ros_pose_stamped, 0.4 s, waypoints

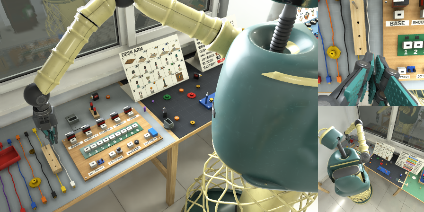R 842 0 197, 1 0 -100, -94 -34 -1, 5. Base. Camera 360 701 1017, 4 -75 -66, -100 -5 0
pose: {position: {x: 0.8423, y: -0.0005, z: 0.1969}, orientation: {x: -0.817, y: 0.576, z: -0.005, w: 0.004}}
gripper: {position: 0.0045}
base: {forward: 0.0000, left: 0.0000, turn_left: 0.000}

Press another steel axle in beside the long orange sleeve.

pose: {position: {x: 0.7516, y: 0.0313, z: 0.1970}, orientation: {x: -0.817, y: 0.576, z: -0.003, w: -0.002}}
gripper: {position: 0.0000}
base: {forward: -0.0002, left: 0.0000, turn_left: 0.000}
